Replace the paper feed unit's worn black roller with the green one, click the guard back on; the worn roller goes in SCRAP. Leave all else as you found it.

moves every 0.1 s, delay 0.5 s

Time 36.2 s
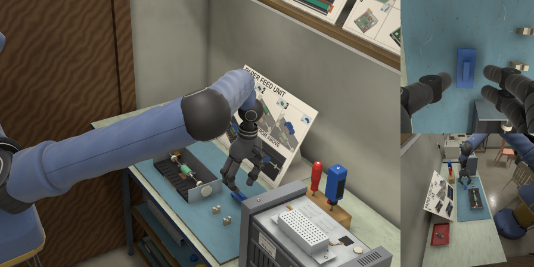C532 R531780630494600497415493448039t500469677i515530678m485530678e499662534

Rt500496502i500502501m500502501
Rt500500501i500499501m500499501
Rt500502501i500498501m500498501
Rm500496501
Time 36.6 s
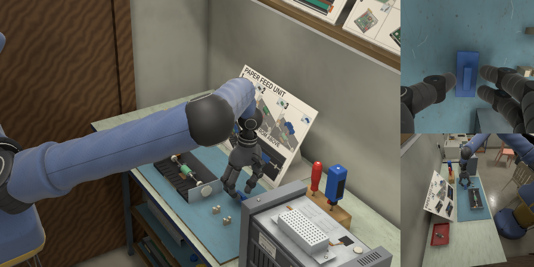C532 R531787630494600496415493448027t500475676i515524677m485524677e501666535

Rt500504500i500496500m500496500
Rt500504500i500496500m500495500
Rt500504500i500496500m500495500
Rt500504500i500496500m500495500
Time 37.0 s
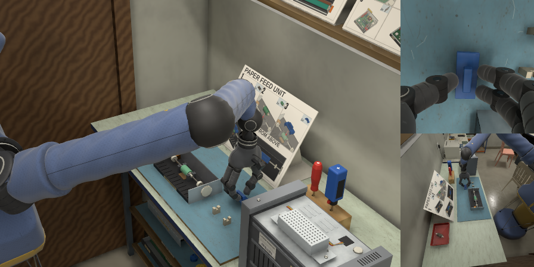C532 R531788630494600497415493448023t500477676i515522678m485522678e501666535

Rt500504500i500496500m500495500
Rt500499500i500499500m500500499
Rt500509496i500494497m500492496
Rt500518491i500486494m500485493
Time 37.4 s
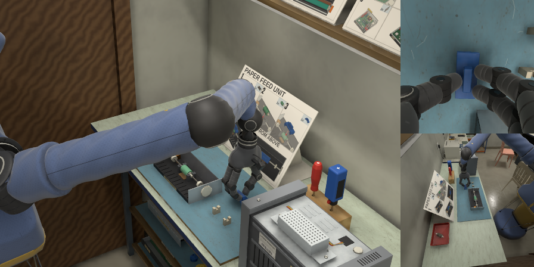C532 R531788630494600497415493448013t500482676i515518678m485517678e501666535

Rt500526486i500481491m500480491
Rt500525487
Rt500524488
hold
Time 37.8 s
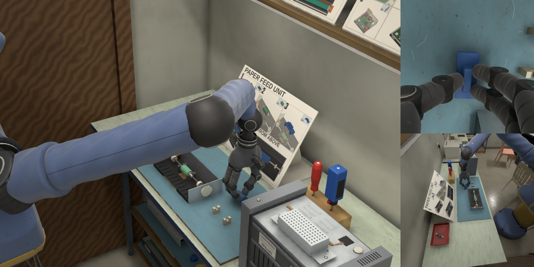C532 R531788630494600497415493448010t500483677i515516678m485515678e501666535

Ri500483493
hold
R499497500
R499491500e498495502
